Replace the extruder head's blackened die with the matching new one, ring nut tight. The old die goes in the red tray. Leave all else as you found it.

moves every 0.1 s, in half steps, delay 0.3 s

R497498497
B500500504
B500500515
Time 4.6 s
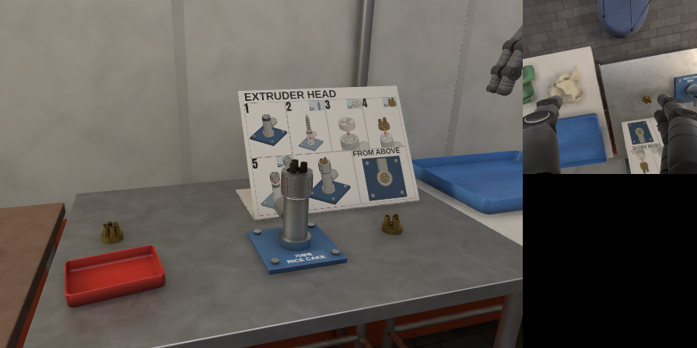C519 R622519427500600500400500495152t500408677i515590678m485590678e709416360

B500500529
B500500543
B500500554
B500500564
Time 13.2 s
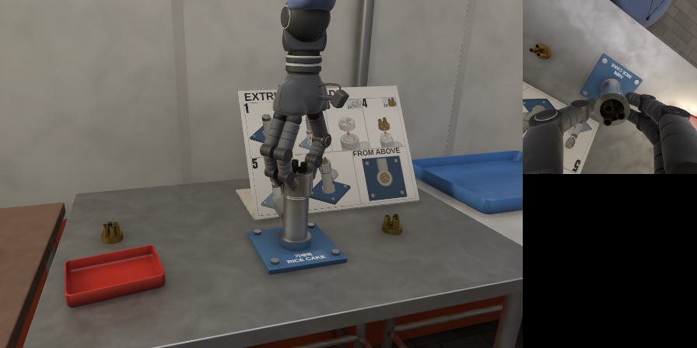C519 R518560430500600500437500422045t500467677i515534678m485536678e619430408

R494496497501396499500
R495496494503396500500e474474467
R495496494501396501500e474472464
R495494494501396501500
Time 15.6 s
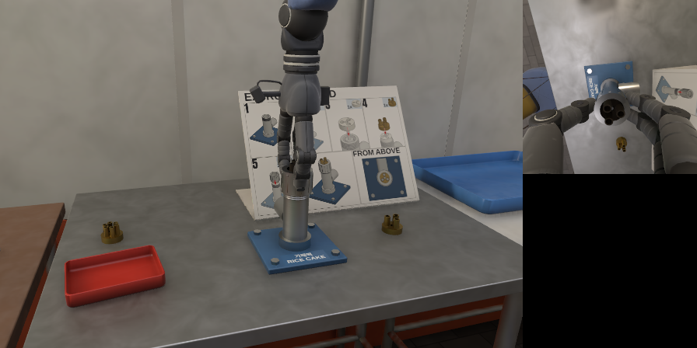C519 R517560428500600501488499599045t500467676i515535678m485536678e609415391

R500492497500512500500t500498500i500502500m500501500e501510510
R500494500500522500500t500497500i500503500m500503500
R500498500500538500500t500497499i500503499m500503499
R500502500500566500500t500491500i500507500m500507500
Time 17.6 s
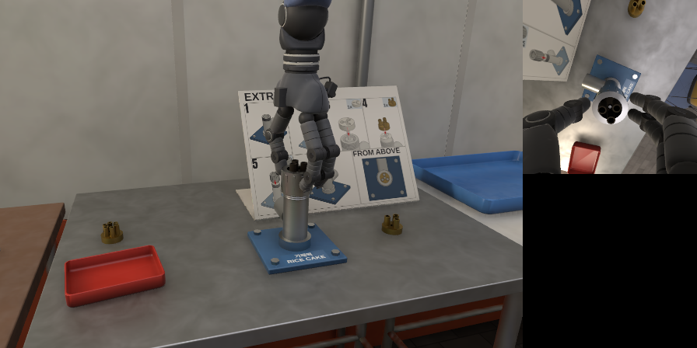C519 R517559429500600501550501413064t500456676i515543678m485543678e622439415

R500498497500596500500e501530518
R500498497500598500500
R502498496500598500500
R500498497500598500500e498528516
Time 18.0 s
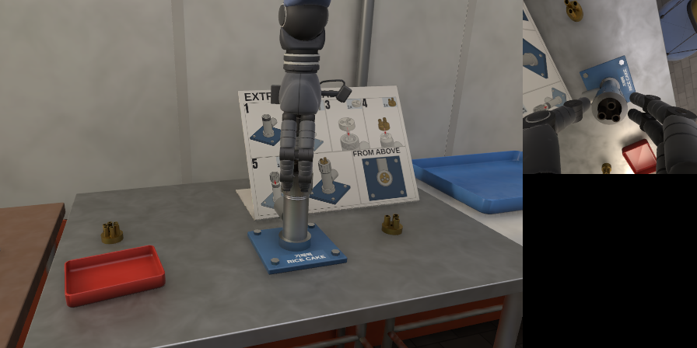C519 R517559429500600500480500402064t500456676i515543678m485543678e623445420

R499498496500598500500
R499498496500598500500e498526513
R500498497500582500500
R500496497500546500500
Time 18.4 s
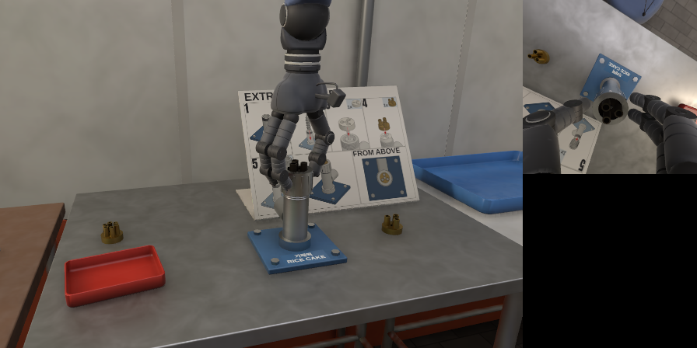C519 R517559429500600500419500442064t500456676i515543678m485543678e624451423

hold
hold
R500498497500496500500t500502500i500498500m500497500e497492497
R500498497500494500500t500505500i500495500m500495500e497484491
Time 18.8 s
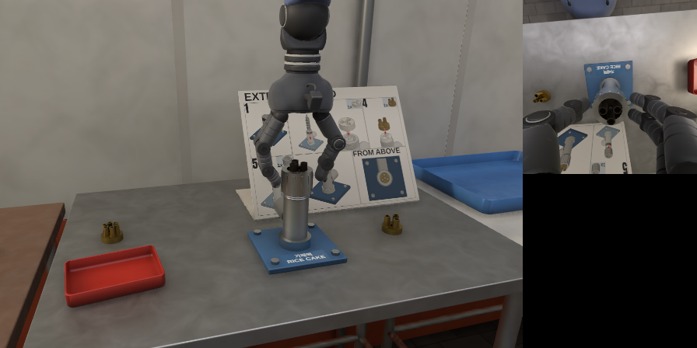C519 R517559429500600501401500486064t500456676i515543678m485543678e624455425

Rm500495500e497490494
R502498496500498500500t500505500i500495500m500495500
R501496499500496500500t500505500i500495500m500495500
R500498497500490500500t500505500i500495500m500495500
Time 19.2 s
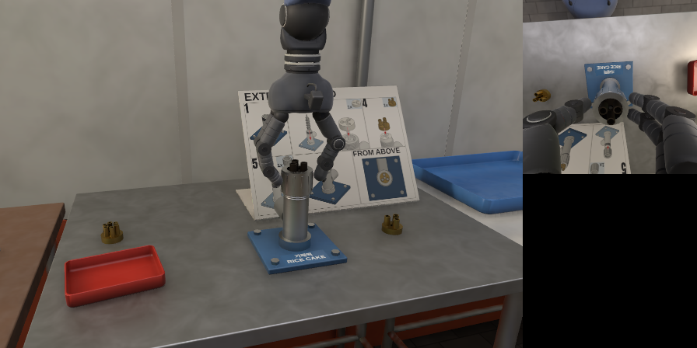C519 R517559429500600500401500483059t500458677i515540678m485540678e624452424

R500496497500470500500t500505500i500495500m500499500
R500496497500446500500t500499500i500495500
R500496497500424500500t500506499i500496499m500495499e493484490
R497498497501408499500t500517495i500487497m500485497
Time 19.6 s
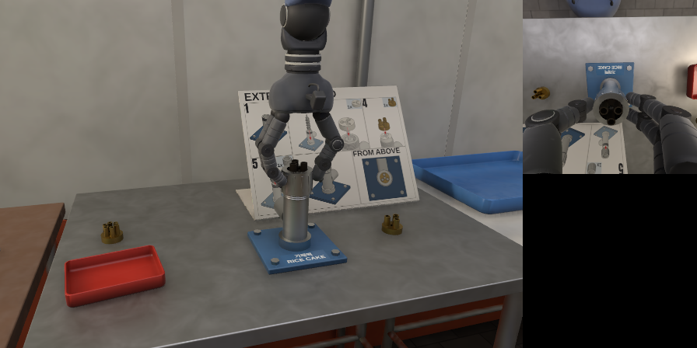C519 R517559429500600500403500477050t500463677i515535678m485536678e624452424

R497498497501402499500t500529490i500479494m500477494
R499496499500402500500t500531489i500478493m500477493e495478486
R499496499500402500500t500532488i500477493m500476493
R499496496501402501500t500531489e492474483
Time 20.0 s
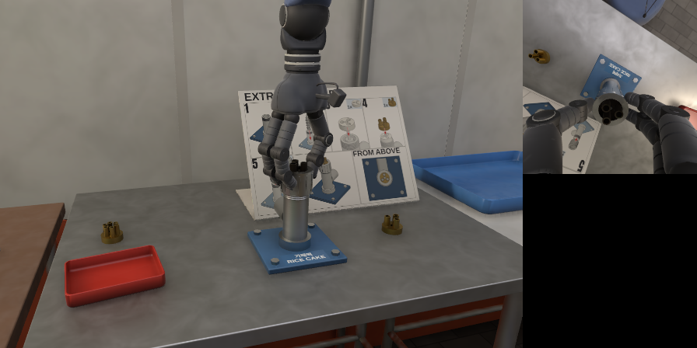C519 R517559429500600500432501427047t500464677i515533678m485534678e624448422

R499494496501400501500
R497494494500398500500
R497496494501400499500e486474480
R497496494503398500500
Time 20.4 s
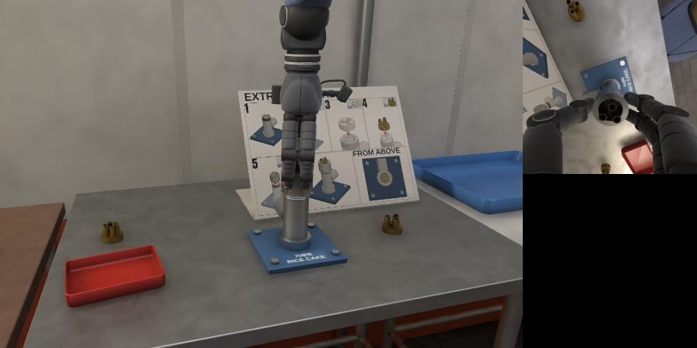C519 R517559430500600500499500400045t500465676i515532678m485533678e623442418

R499494493501398501500e489472477
R499494493500398500500
R499496493500398500500
R499496493501400501500e487474477
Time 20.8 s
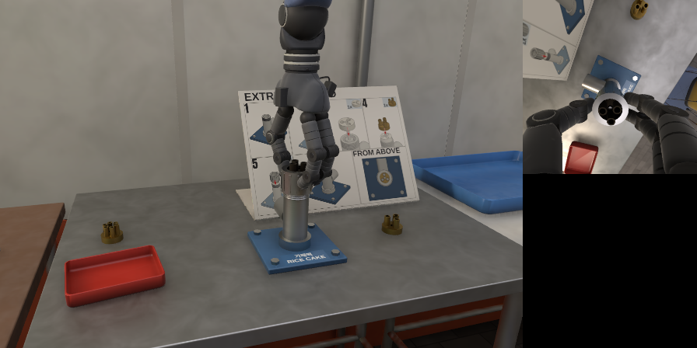C519 R517559430500600500568500427045t500465676i515532678m485533678e621436413

R500494492501398501500
R500494492500398500500
R500494492500398500500
R500494492501398501500e483472470
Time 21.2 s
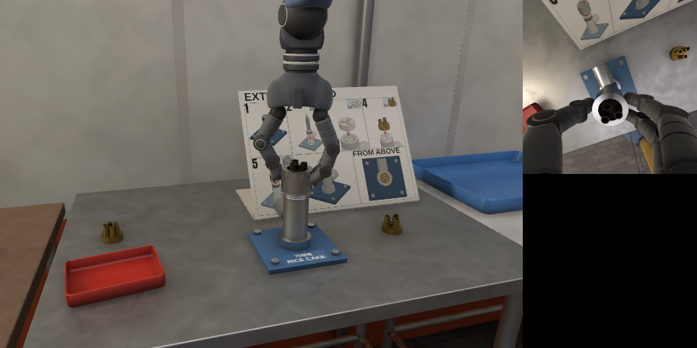C519 R517559430500600500600500493045t500465676i515532678m485533678e618430408

R503494492501398501500
R503494492500398500500
R503494492500396500500
R503494494500398500500e476476465
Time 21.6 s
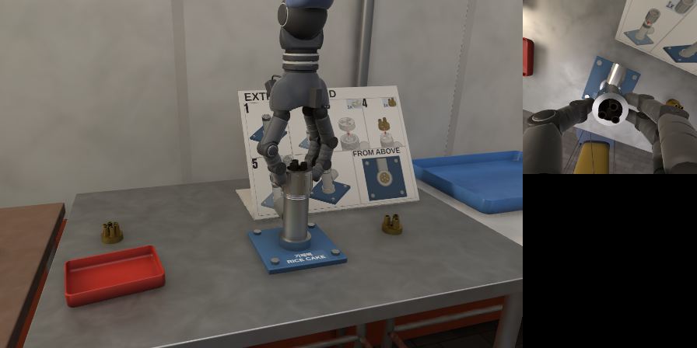C519 R516559429500600500577500564045t500465676i515532678m485533678e615423401

R503494494500402500500
R503494494500432500500e488492487
R503496494500470500500
hold
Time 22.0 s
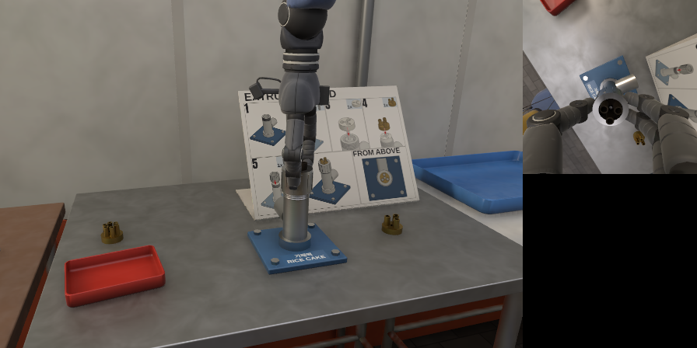C519 R517559429500600500511500599045t500465676i515533678m485533678e611417393

hold
R502494496500506500500t500520494i500484496m500484496e505512514
R503492497500510500500t500505499i500496499m500496499e509516522
R503492497499510499500t500499500i500501500m500501500e511518526
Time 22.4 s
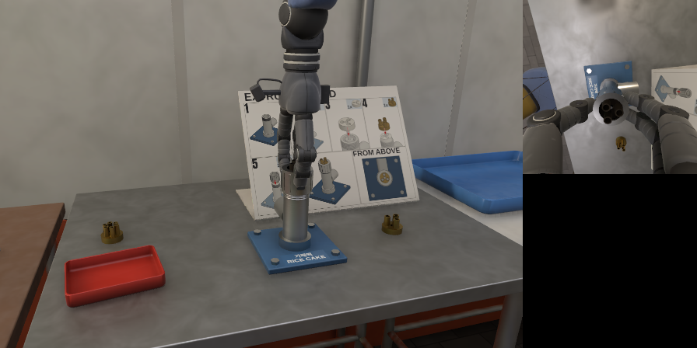C519 R517559429500600501488499599045t500466676i515533678m485534678e610415391

R502492496499512499500t500498500i500502500m500502500e510522529
R502496496500524500500t500497500i500503500m500503500e520536542
R500500497500540500500t500495500i500505500m500505500e525550556
R499502499500566500500t500493500i500507500m500507500
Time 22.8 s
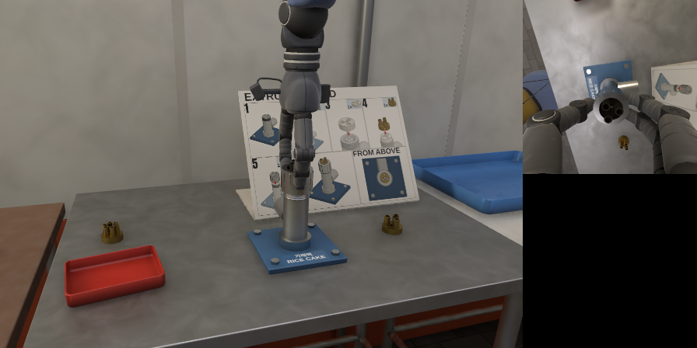C519 R517559429500600500494500600049t500464677i515535678m485536678e612417394

R497500497500592500500i500507500m500505500
R497498497500602500500i500504500
R499498496499600499500i500501500
R499498499500600500500
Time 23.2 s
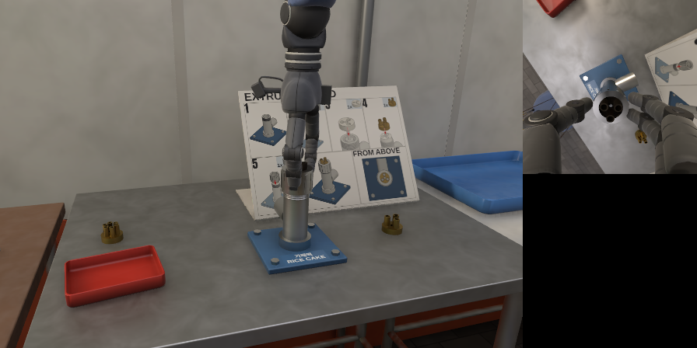C519 R517559429500600500532500595060t500458677i515541678m485541678e617424403

R499498499500600500500i500499500
R499498499500600500500e505532526
R499498499500598500500
R499496496500600500500
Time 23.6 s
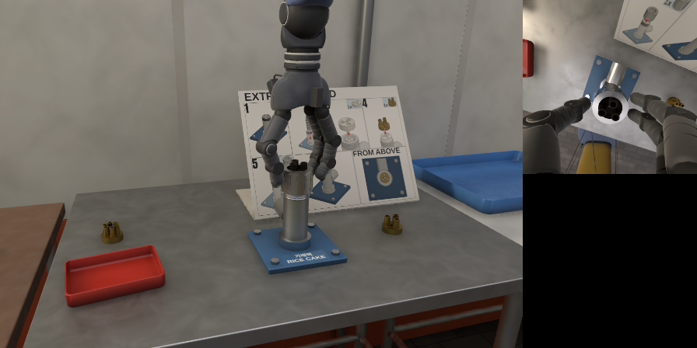C519 R517559429500600500588500547064t500456677i515543678m485542678e620432410

R500498497500600500500e502532523
R500498500500598500500
R500498497499600499500
R500498497499600499500e502532520
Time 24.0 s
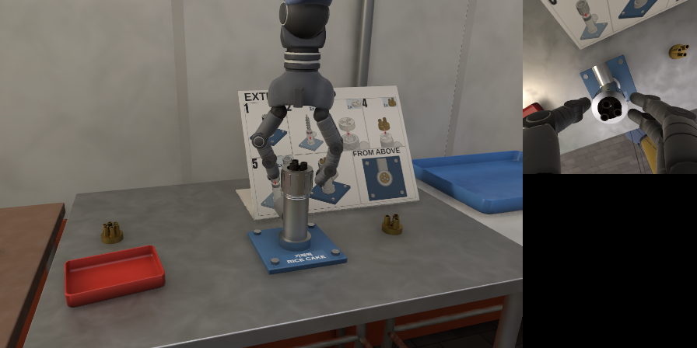C519 R517559429500600500597500474064t500456677i515543678m485542678e622438415

R500498497500600500500
R500498497500600500500e502528517
R500498497500600500500
R499498496500600500500
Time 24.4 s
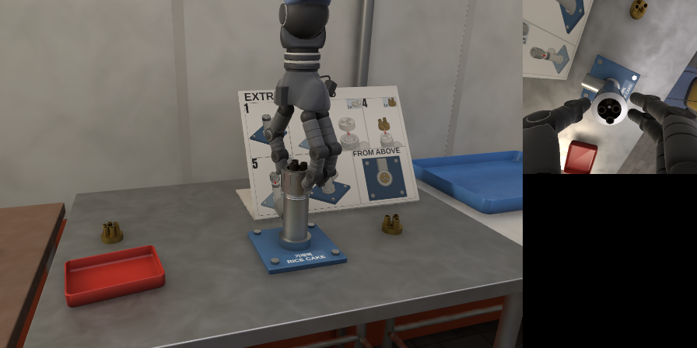C519 R517559429500600500554500416064t500456677i515543678m485542678e623444419

R500498497500598500500e501528516
R500498497500600500500
R500496497500600500500e501524513
R500498497500598500500
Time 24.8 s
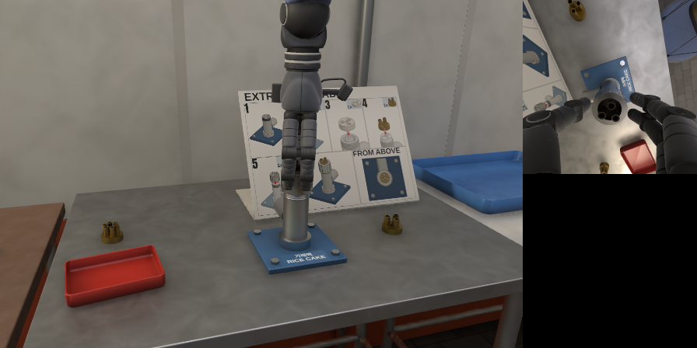C519 R517559429500600500482500402064t500456677i515543678m485542678e624450423

R500498497499596499500
R500498497499592499500e500524511
R499498496500590500500e500502500
R500498494500568500500e500484492
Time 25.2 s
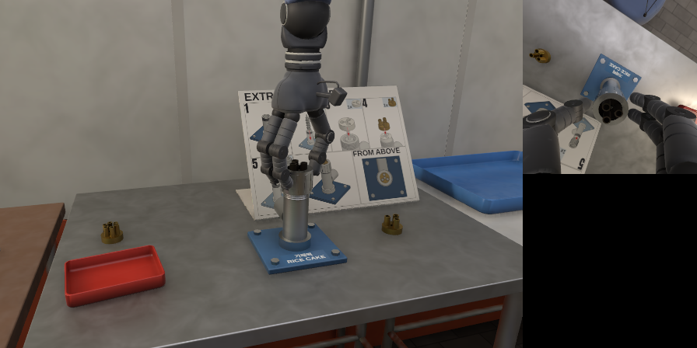C519 R517559429500600501420500440064t500456677i515543678m485542678e625455425

R499496496500532500500
hold
hold
hold
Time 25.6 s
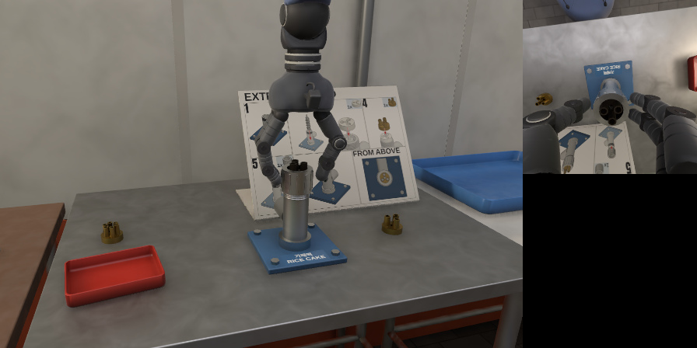C519 R517559429500600500400500491064t500456677i515543678m485542678e625455425

R500496497500496500500t500505500i500494500m500495500e500492497
R500496497500494500500e499484493
Rt500505500m500495500e497490494
Rt500505500i500494500m500494500
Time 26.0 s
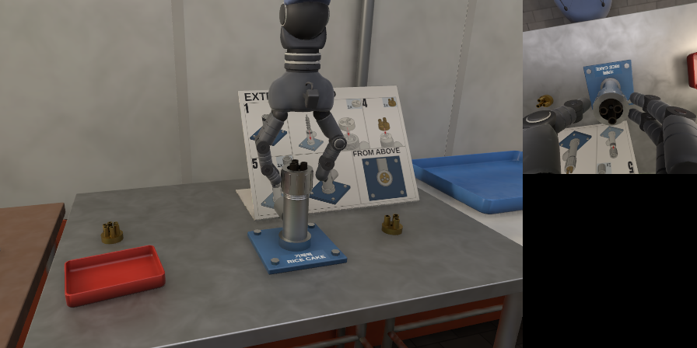C519 R517559429500600500400500492064t500456677i515543678m485542678e624455425

R499498499500498500500t500505500i500494500m500494500
R499496499501490501500t500505500i500494500m500494500
R500496497501468501500t500501499i500498499m500499499
R500496497500444500500t500512497i500491497m500491497
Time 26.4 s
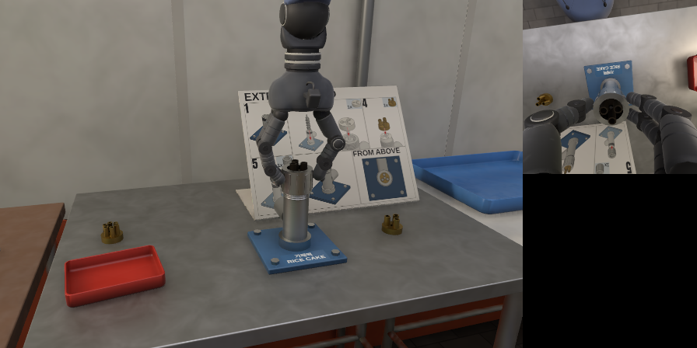C519 R517559429500600500401500489051t500463677i515536679m485536679e624452424

R500498497501422499500t500523493i500482495m500482495e493482490
R499496496501410499500t500531489i500476493m500476493
R499496496500404500500i500476493e495478486
R497496497500400500500t500530489i500476493m500476493
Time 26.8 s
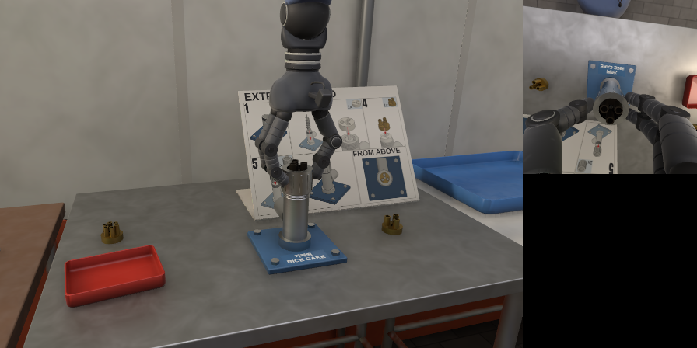C519 R517559429500600500408500460047t500464676i515534678m485534678e624451423

R499494496500400500500
R499494496500402500500e493476484
R499494496501402501500
R499494496503402500500e491474481
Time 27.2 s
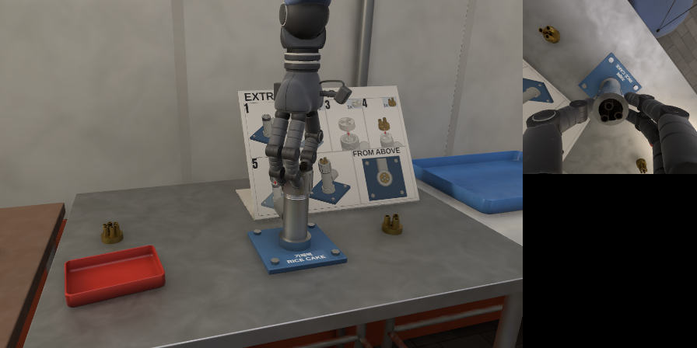C519 R517559429500600500458500409045t500465676i515533678m485533678e623446420

R499494496501402499500
R497494494500400500500e488472478
R499494493500398500500
R499494493501398501500
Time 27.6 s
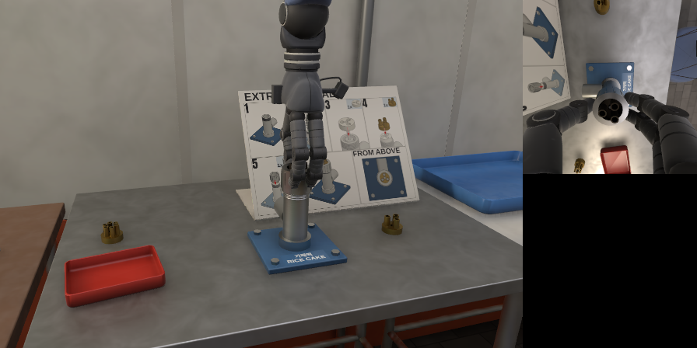C519 R517559430500600500529500404045t500465676i515533678m485533678e622440416

R499494493501398501500e489474477
R500494494500396500500
R499494493500396500500
R499494493501396501500e485470473
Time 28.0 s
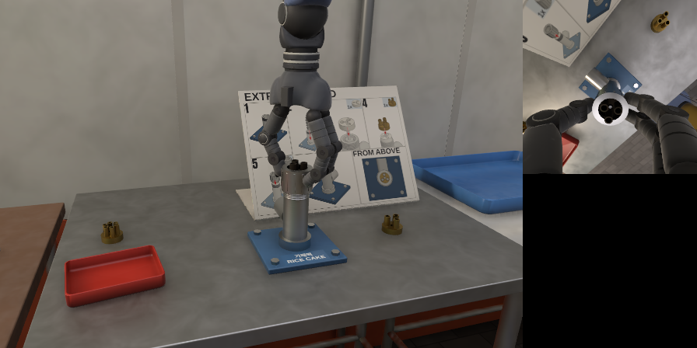C519 R517559430500600500587500450045t500465676i515532678m485533678e620433411

R502494493501398501500
R502494493500396500500
R502494493500396500500
R502494493501396501500e480472467
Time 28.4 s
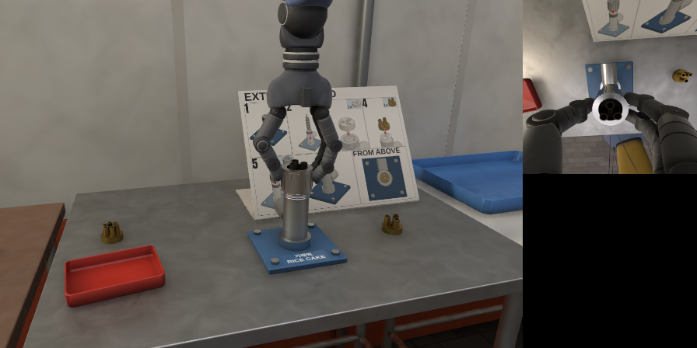C519 R517559429500600500597500525045t500465676i515533678m485533678e617426405

R502494493500398500500
R502494493500400500500
R502494496500404500500
R502494496500420500500e488490484
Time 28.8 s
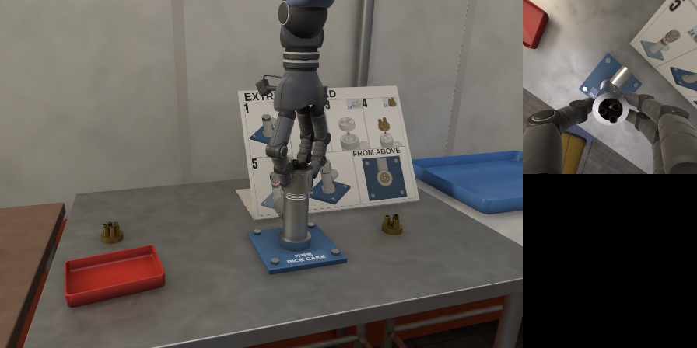C519 R517558429500600500551500586045t500465676i515533678m485533678e614420397

R502494496500456500500
hold
hold
R502494496500506500500t500526491i500480494m500480494e504512513
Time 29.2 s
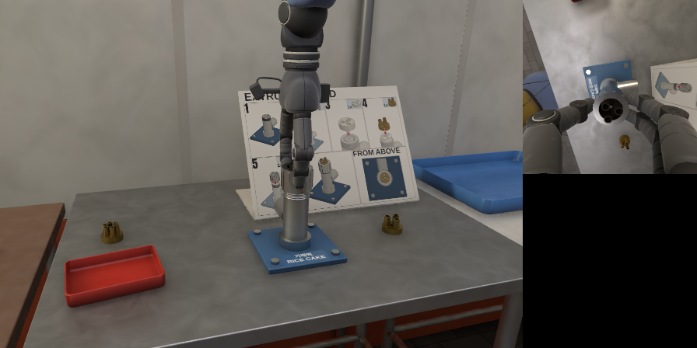C519 R517558429500600500491500600045t500465676i515533678m485533678e610415391

R502492496500508500500t500511497i500491498m500492498e511516520
R502492496500510500500t500499500i500501500m500501500e511518523
R502492496500514500500t500498500i500502500m500502500e512522527
R502494496500524500500t500497500i500502500m500502500e518536543
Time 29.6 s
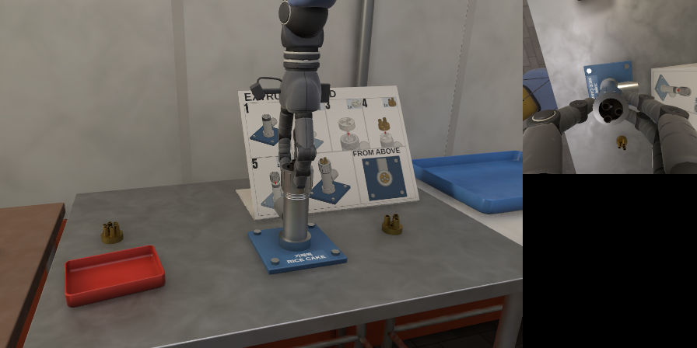C519 R517558429500600500490500600045t500465676i515533678m485533678e610415391

R500498497500540500500t500496500i500503500m500503500e524550557
R499502499500566500500t500493500i500507500m500507500
R496500498499592499500i500508499
R497498497499602499500i500505500
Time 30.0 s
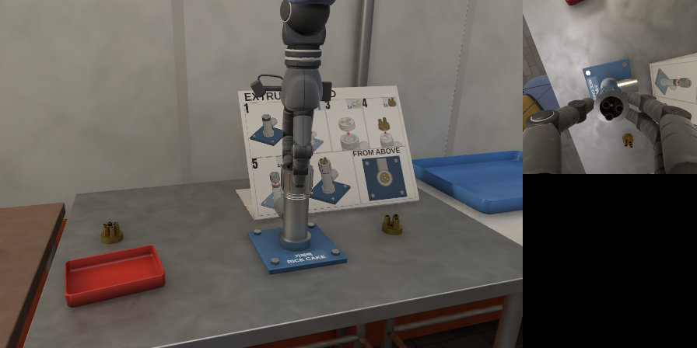C519 R517558429500600501504499600051t500463676i515537678m485536678e614419397

R499498496500602500500i500501500m500502500
R500498497500600500500
R499498499500598500500
R499498499500598500500e503532524
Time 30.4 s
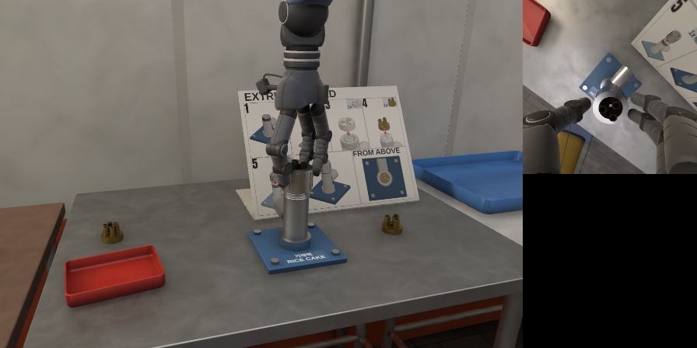C519 R517558429500600500565500576064t500457676i515544678m485542678e618428406

R499498499500600500500
R497496497500600500500
R500498497500600500500e502530523
R500498497500598500500
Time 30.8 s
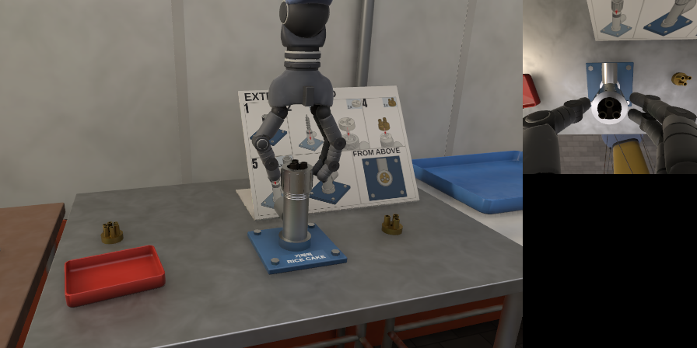C519 R517558429500600500599500511064t500456676i515543678m485543678e621435412

R500498497500598500500
R500500497499598499500e499532520
R499498499499600499500
R500496497500600500500
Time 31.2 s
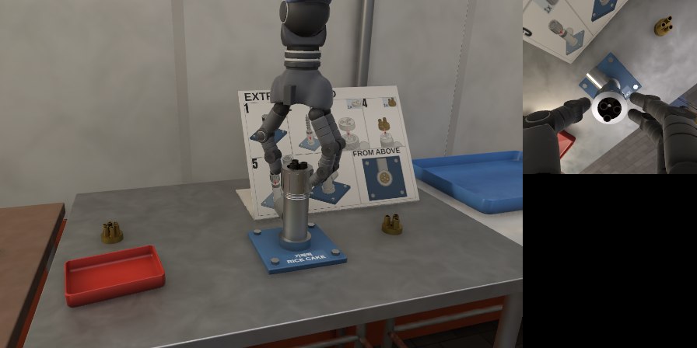C519 R517558429500600500581501441064t500456676i515543678m485543678e623441417

R501498499500600500500e504528519
R500498497500598500500
R499496496500598500500
R499498496500600500500e500528514
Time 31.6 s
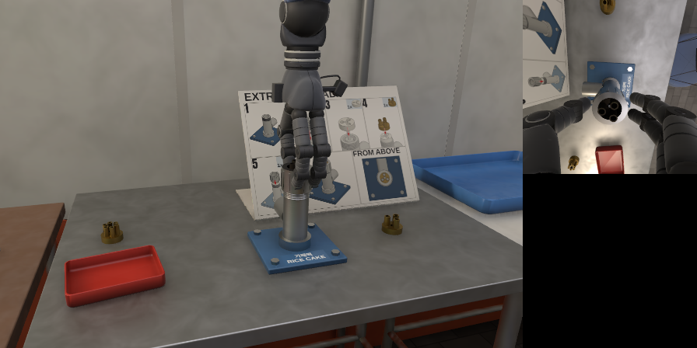C519 R517558429500600500518500402064t500456676i515543678m485543678e624447421

R500498497500600500500
R500498497500598500500e500524511
R500498497500596500500
R500498497499592499500
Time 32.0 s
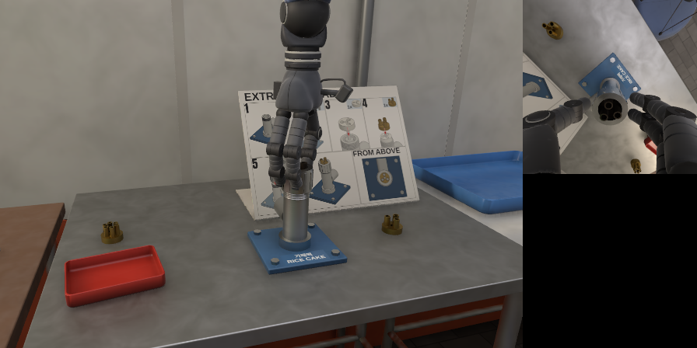C519 R517558429500600501447500415064t500456676i515543678m485543678e625452424

R500496497499590501500e500506503
R499498496500566500500e500482492
R500496494500532500500
R499496496500508500500
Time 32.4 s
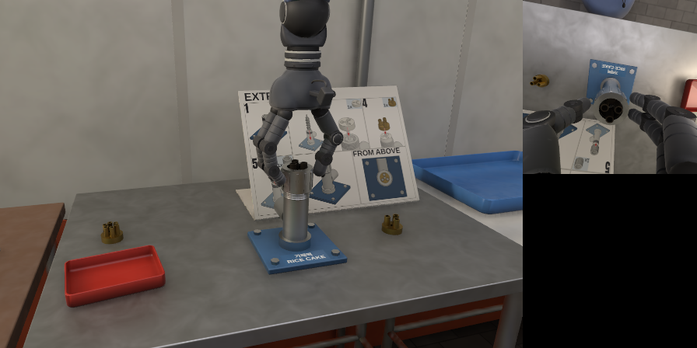C519 R517558429500600500405500470064t500456676i515543678m485543678e625457426

hold
hold
R500498497500496500500t500505501i500495500m500495500e499490496
R500498494500494500500e497484491
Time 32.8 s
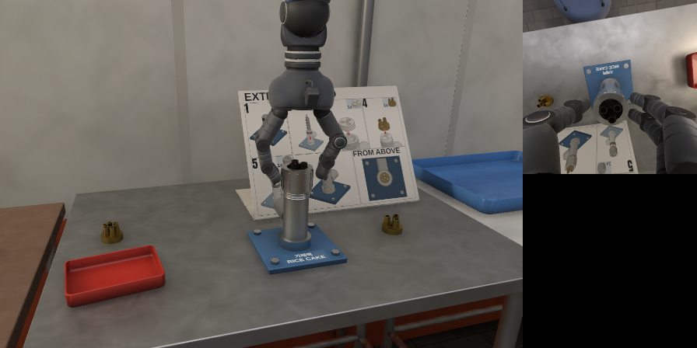C519 R517558429500600500400500492064t500456676i515543678m485543678e625455425

Rt500505500i500495500m500495500e497490494
Rt500505500i500495500m500495500
R499496499500496500500t500506500i500494500m500495500
R500496497500490500500t500505500m500495500
